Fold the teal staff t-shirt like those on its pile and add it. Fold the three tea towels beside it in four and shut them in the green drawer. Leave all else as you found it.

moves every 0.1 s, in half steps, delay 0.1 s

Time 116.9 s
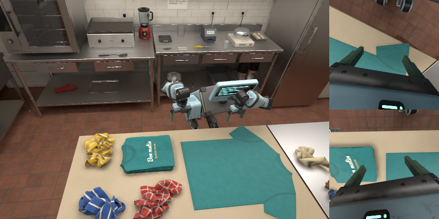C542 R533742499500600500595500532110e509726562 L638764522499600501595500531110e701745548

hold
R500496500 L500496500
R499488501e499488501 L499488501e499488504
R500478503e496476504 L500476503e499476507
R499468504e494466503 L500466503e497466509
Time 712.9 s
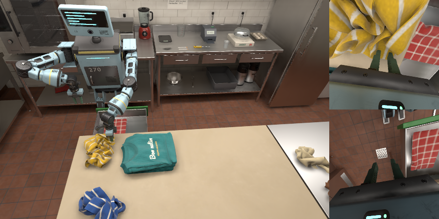C542 R329770566500600500599500512037e259687558 L409796492500600499493501600021e440716559

L501508499501500501493
L501508499500500500497
L501508499501500499500
hold
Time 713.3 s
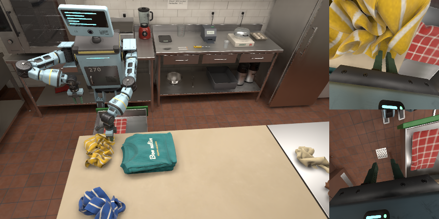C542 R329770566500600500599500512037e259687558 L409796492500600499493501600013e439716559

L501508499503500500486
L501508499
L501508496
L501508496
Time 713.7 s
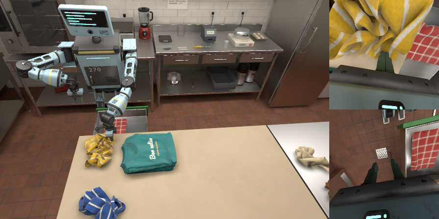C542 R329770566500600500599500512037e259687558 L409796491500600499493501600000e437716559

hold
hold
L501508501500500500500
hold
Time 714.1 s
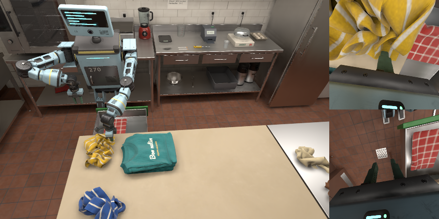C542 R329770566500600500599500512037e259687558 L409795490500600500493500600000e435716559

hold
hold
L500496503500506500500
L502490507501514499510
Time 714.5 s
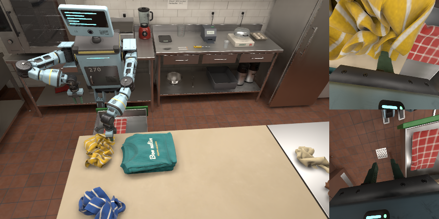C542 R329770566500600500599500512037e259687558 L409795490500600499493501600000e436716559

L502484510501524499507
L500482511503532500500
L499488513503536500500
L497496511500536500504
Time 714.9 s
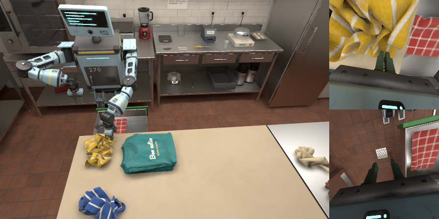C542 R329770566500600500599500512037e258687558 L410792492500600500510500599004e441714558

L499498510500536500500
L499500510500536500500
L497500509500536500500
L497500509500536500503
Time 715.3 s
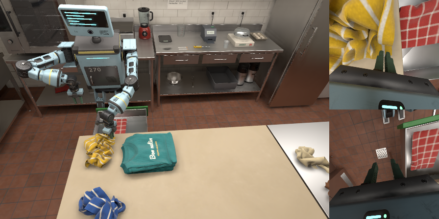C542 R329770566500600500599500512037e258687558 L409792494500600500537500593006e444713559

L500500506500536500500
L500500503500538500500
L500500503501536501500
L499502504500536503500
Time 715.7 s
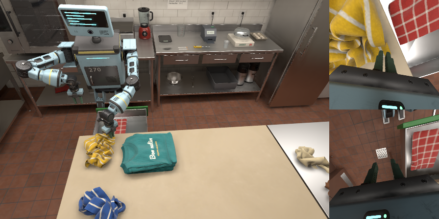C542 R329770566500600500599500512037e259687558 L409791496500600500562500578008e446713559

L497504503497536503500
L499502501497536503505
L501504501500536503500
L500504503500536503500
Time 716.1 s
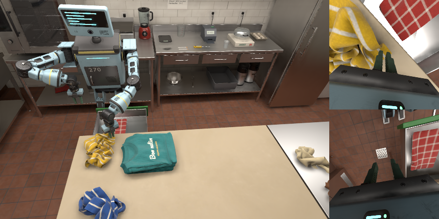C542 R329770566500600500599500512037e259687558 L409792496498600499581502558013e448713559

L499504501499536504500
L499504501497536503500
L500506503499536501500
L500506503500536503500
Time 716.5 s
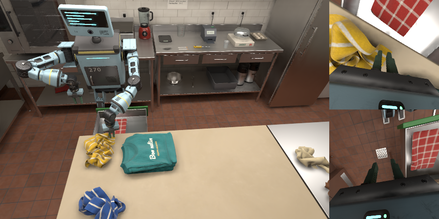C542 R329770566500600500599500512037e259687558 L409792496495600499594505534013e449714559

L500506500500528503500
L500504500499520501500
L499502501
L500500500500502500500
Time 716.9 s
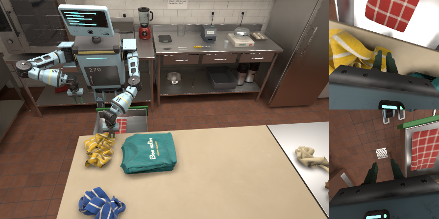C542 R329770566500600500599500512037e259687558 L409794497493600500599507512013e450714560

hold
hold
L499502501
L499506501
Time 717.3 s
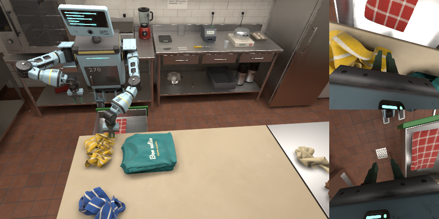C542 R329770566500600500599500512037e259687558 L409794497493600500599507511013e450714560

L500510500
L499510499
L499510499
L500510500499500501500
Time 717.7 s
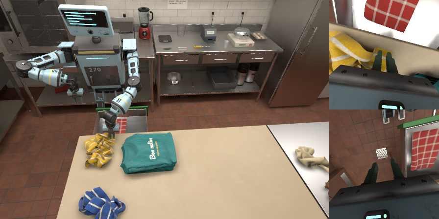C542 R329770566500600500599500512037e259687558 L408796497493600500599507511013e449715560

L500508500499500501497
L500500500500500500500
hold
hold
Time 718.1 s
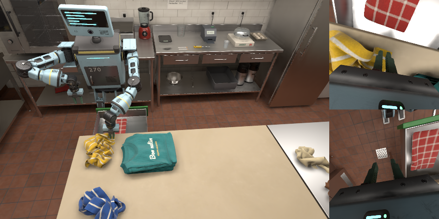C542 R329770566500600500599500512037e259687558 L408796497493600499599507511010e449716560

hold
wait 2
L501502501500500500503
L501504501
hold
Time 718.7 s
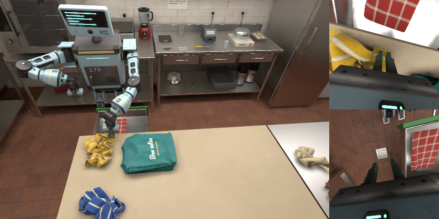C542 R329770566500600500599500512037e259687558 L408796497493600499599507511013e449716560

L500506500
L500506500500500500497
hold
L497504500500500500508
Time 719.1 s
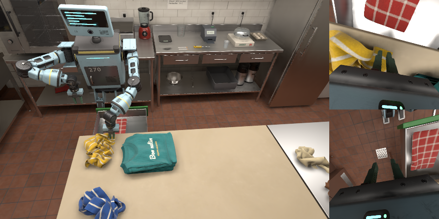C542 R329770566500600500599500512037e259687558 L408796497493600499599507511010e449716560

L494504500
L493504499501502501514
L493504499
L493504499500500500506
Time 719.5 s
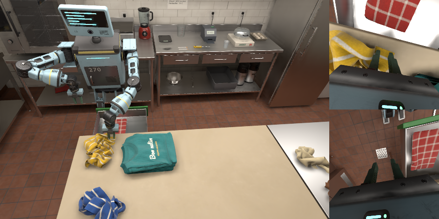C542 R329770566500600500599500512037e259687558 L407796497493600499599507510024e448716560

L492504500
L492502500500500500506
L492502500
L493502499500500500507
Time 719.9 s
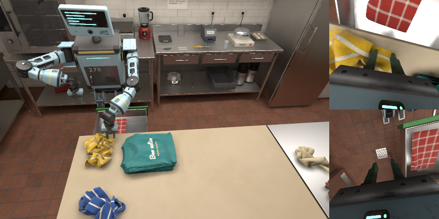C542 R329770566500600500599500512037e259687558 L406796496494600499599506510036e446716560

L492502500
L494502500
L497502500501500496500
L499504499501500493500
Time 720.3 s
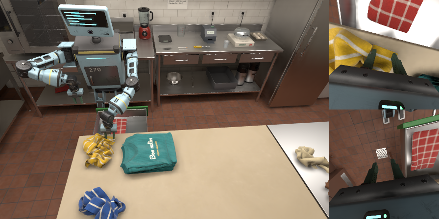C542 R329770566500600500599500512037e259687558 L405795496494600499599506510043e445716559

L499504499500500492500
L500502500501500493500
hold
hold
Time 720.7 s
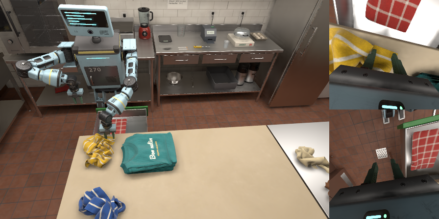C542 R329770566500600500599500512037e259687558 L404796496500600500599500510043e441716559

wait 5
L500502500
L500506500
L500508500
L500510500
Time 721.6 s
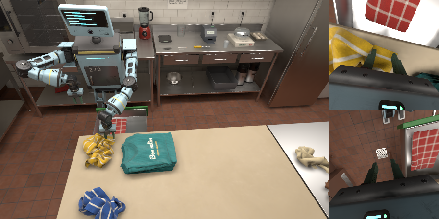C542 R329770566500600500599500512037e259687558 L404796496500600500599500510043e441716559

hold
L500508500
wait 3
L500506500
L500506500500500500493
L497506500
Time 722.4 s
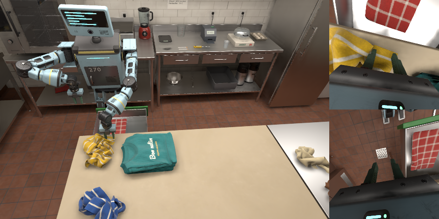C542 R329770566500600500599500512037e259687558 L404796496500600501599500510043e441716559

L494508500500500500497
L494506500
L496508502500500500494
L494508500
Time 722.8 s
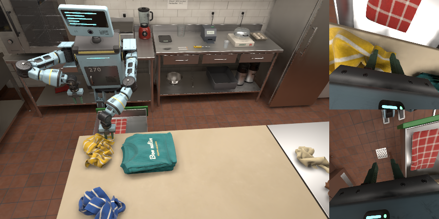C542 R329770566500600500599500512037e259687558 L404796496500600500599500511034e440716559

L494508500500500500497
L493508502
L494508500500500500496
L494508500
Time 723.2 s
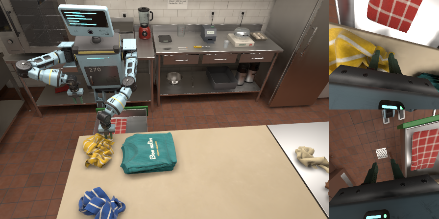C542 R329770566500600500599500512037e259687558 L403796496500600500599500511025e439716559

L496508502500500500495
L493508502
L493508502500500500496
L493508502
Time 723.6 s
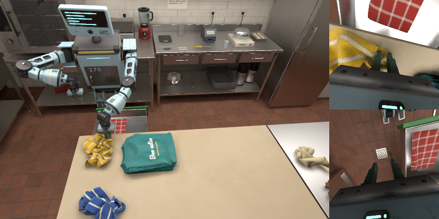C542 R329770566500600500599500512037e259687558 L402796496500600500599500511016e438716559

L493508502500500500494
L489508500501500501494
L492508500
hold
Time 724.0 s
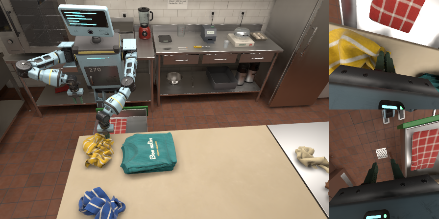C542 R329770566500600500599500512037e259687558 L400796496500600500599500511004e437716559

hold
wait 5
L499502501
L499504501500502500506
L497504500
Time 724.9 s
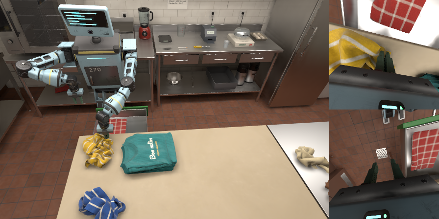C542 R329770566500600500599500512037e259687558 L400796496500600500599500511004e436716559

hold
L499504501500500500497
hold
L501504501500500500505
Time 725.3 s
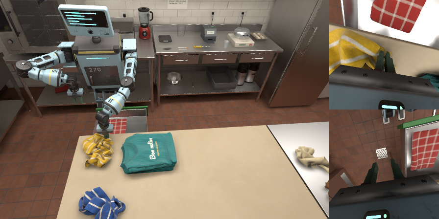C542 R329770566500600500599500512037e259687558 L399796496500600500599500510004e436716559

hold
L500504500
hold
hold
L500504500500500500495
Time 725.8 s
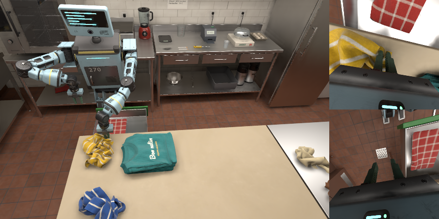C542 R329770566500600500599500512037e259687558 L400796496500600500599500510009e436716559

L500504500500500500495
hold
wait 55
R497494494500496497500 L500486500
R495486487500490494500 L500462500
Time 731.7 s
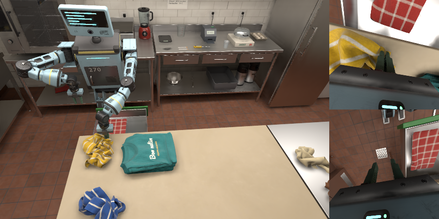C542 R329770566500600500599500512037e259687558 L400796496500600500599500510003e436716559

R494478483501484493500 L499434499
R491474480500480492500 L497420497
R491468478500478489500 L497412497500498500500
R492466476500478489500 L497414497499498499500
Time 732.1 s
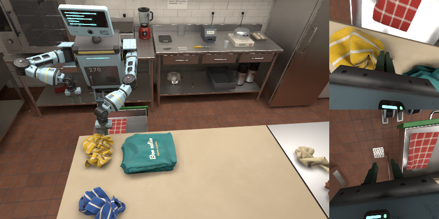C542 R328765562506600500597495523037e253685563 L399783495500600499599500510003e441709557

R495466476497476486500 L493412496496500499500
R497464477497476483500 L493412496496500499500
R497460477497474483500 L491412495494500500500
R497460477494474483500 L490414493493500499500
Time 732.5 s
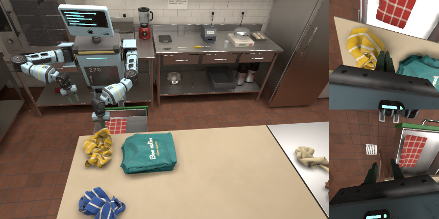C542 R327757557517599500590484540037e245683572 L398763494501600497599500511003e445698556

R498460476494474483500 L490414493493500499500
R499458477497474483500 L489412495494500500500
R498460479497474483500 L491412495494500500500
R498462479495474482500 L491414495493500499500
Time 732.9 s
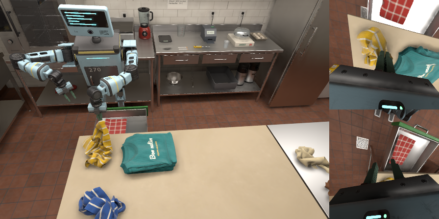C542 R326748552530595501578475558037e240683579 L396744493501600491599500511003e445688556

R499462477495474482500 L493412496493500499500
R501464479494476480500 L494412497493500499500
R502466480491478478500 L497412497490500499500
R501468479488480478500e488502522 L496412499489500497500
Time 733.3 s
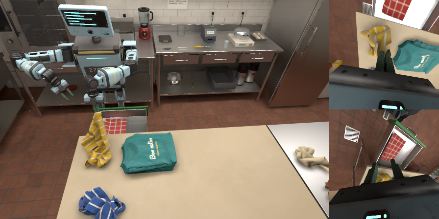C542 R326739547544590504561467572037e237684584 L394724492501599486599500511003e444677557

R501468479487482476500 L496412502489500497500
R501468479488482475500 L494412503490500499500
R502470480488480475500 L496416504490500499500
R504468479488480475500 L496412504489500497500
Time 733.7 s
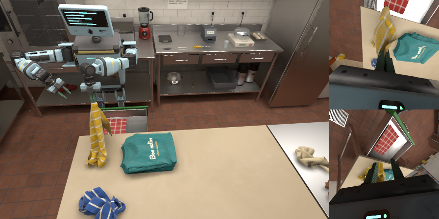C542 R326732543559581504543465583037e234686588 L393705492503597478599500511003e442667560

R502470480488482475500 L494412506489500497500
R502470483488482475500 L495414509490500499500
R504470484488480475500 L493412510489500500500
R505470483487480473500 L496412510487500499500
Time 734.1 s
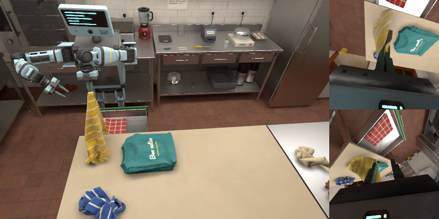C542 R327725538573568506524467591037e234687589 L392685493504595470599500511003e440657563

R507472484487484476500 L496412513489500497500
R507472484488488478500 L493414516490500499500
R507472484490492479500 L493414521490500499500
R507472484488494480500 L496416524490500499500
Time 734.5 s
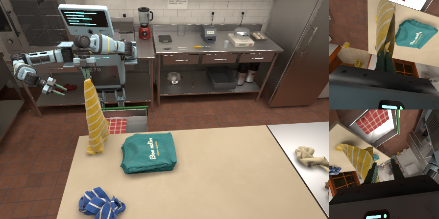C542 R328718534583554509507474596037e234689588 L391665496504592462599500511003e435648568

R508472486488494480500 L495418531490500499500
R507474484490494482500 L495420534490498499500
R505474486490494482500e503496494 L495422537490498499500
R505476486490494482500 L494424541490500499500
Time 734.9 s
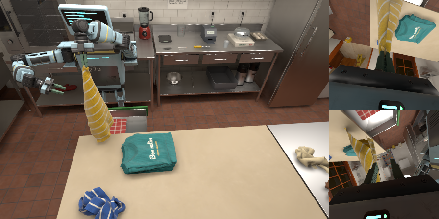C542 R329712531590543509499482598037e235690587 L390647503505589455599500511003e432639575

R507476487488494483500 L495426545490500499500
R505476489488494483500 L496426548490500499500
R505476489490494482500 L496428548491500497500
R505478489490494482500e505516489 L496432548491500497500
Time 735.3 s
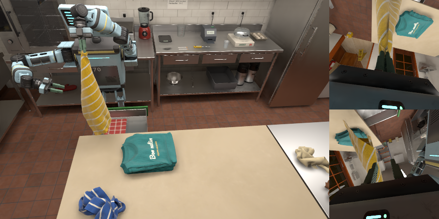C542 R330707528595531510492492599037e235690585 L389630513506585448599500511003e429631582

R504484493493496485500e504522493 L494444541493500499500
R503490494496498490500e504522493 L497460530494500500500
R501492496497498494500 L499478516
hold
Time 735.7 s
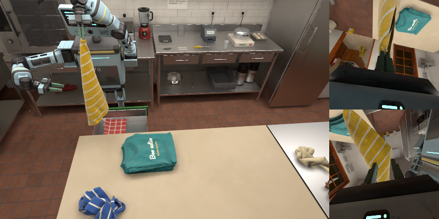C542 R331702526597521511489499599037e236694583 L388617522507582443599500511003e425626590

hold
hold
hold
hold
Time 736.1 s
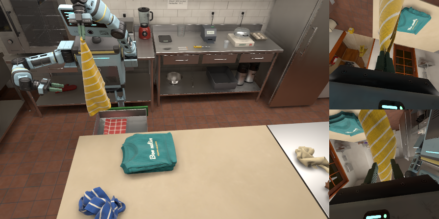C542 R331702526597520512488500599037e237694583 L388617522507582443599500511003e425626590

L500500500
hold
hold
hold
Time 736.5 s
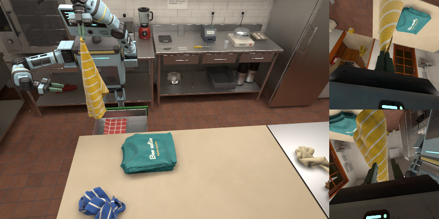C542 R331703526597521512488500599037e237694583 L388617522507582443599500511003e425626590

B500503500
B500506500
B499508500
B499511500
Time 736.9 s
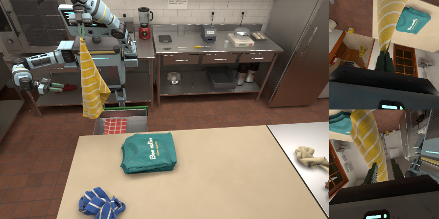C542 R333703526597520512488500599037e239694584 L389617522507582443599500511003e427626590

B499514500
B499516500
B499518500
B498521500
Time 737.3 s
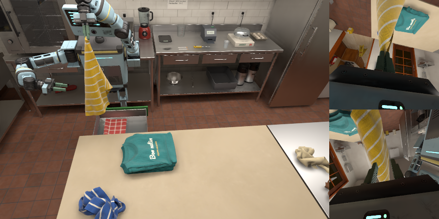C542 R338702527597520512488500599037e243694584 L395617523507582443599500511003e432626591

B498523500
B498525500
B498527500
B498529500
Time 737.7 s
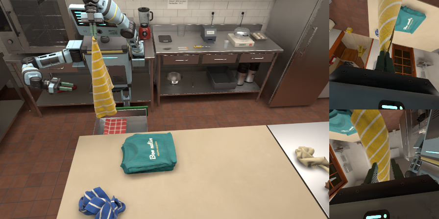C542 R348702529597520512488500599037e253694586 L405617525507582443599500511003e442626593

B498530500
B498532499
B497534499
B497535500
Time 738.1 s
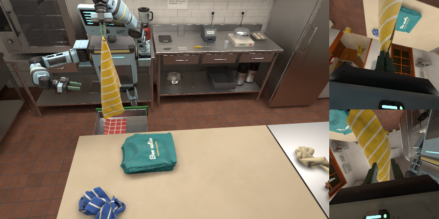C542 R361703531597520511488500599037e267694589 L418617527507582443599500511003e455626595

B497536500
B497537500
B497538500
B498539500
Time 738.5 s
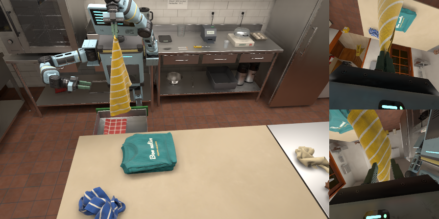C542 R377703535597520511488500599037e282694592 L434617531507582443599500511003e471626598

B498540500
B497539500
B497539500
B497539500
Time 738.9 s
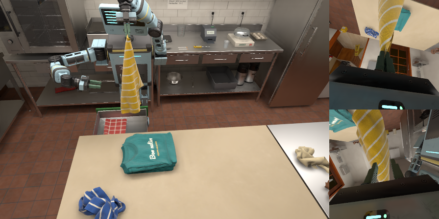C542 R394703537597521511488500599037e300694595 L451617534507582443599500511003e488626602

B497538500
B497538500
B497537499
B497537499
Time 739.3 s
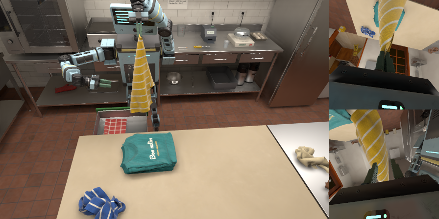C542 R411702541597521511488500599037e316694598 L468617537507582443599500511003e505626605

B497535500
B498534500
B498533500
B498531500
